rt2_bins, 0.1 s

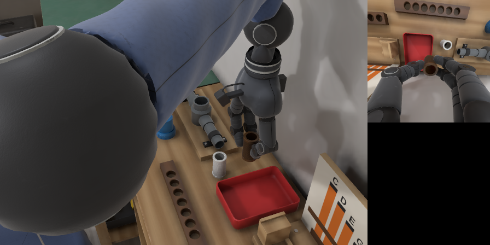R 559 -555 923, 0 2 -100, 25 97 2, 18, tips 0 -20 176, 15 20 178, -15 20 178. Camera 152 -950 1466, 40 64 -66, 83 -56 -3

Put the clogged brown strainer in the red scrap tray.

0 127 117 117 128 128 128 250 128 128 128 128 128 128 128 128 128
